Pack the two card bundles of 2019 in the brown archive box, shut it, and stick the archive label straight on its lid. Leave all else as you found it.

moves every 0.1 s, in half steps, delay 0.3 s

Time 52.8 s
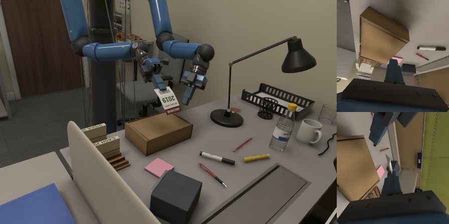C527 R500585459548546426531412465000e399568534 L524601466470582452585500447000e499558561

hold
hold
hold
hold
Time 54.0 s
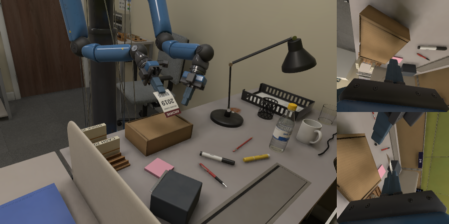C527 R500588458548546426530412464000e399568534 L523601465470582452585500447000e499558561

R500514500
hold
R500500500500502500500
hold
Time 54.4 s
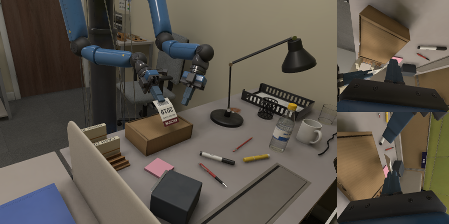C527 R500597458549547426530412464000e399568534 L523601465470582452585500447000e499558561

hold
R499510502 L491504493
R497522503 L482512483
R492536506 L467522470
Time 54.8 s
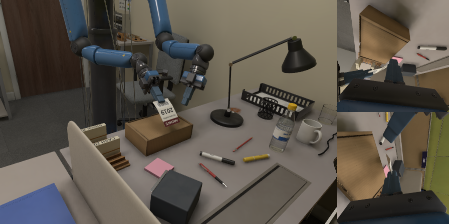C527 R500597458548546426530412464000e399568534 L523601465470582452585500447000e499558561

R487546511 L454530458500502500500
R483546518 L448536454
R481542522 L450536457
R484536520 L458534465500500500500
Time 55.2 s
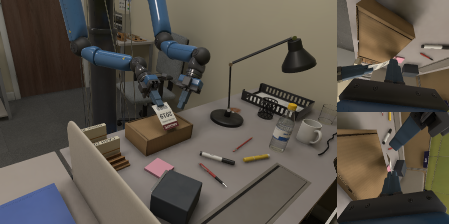C527 R499602459548547425530412464000e398568535 L519604461470582452585500447000e498557559

R484534518 L466534472
R490530514 L475532478
R495526509 L483530487
R496518505 L491526493
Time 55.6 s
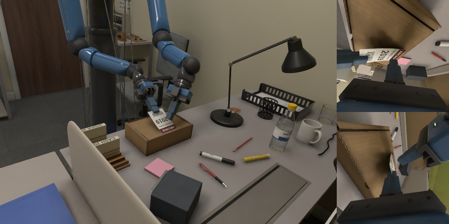C527 R495613463548546425530412464000e395568536 L508613451469582452584500446000e495555553

R498510501 L496526499
L500518500
R500502500502502501514 L499518502
R498498499
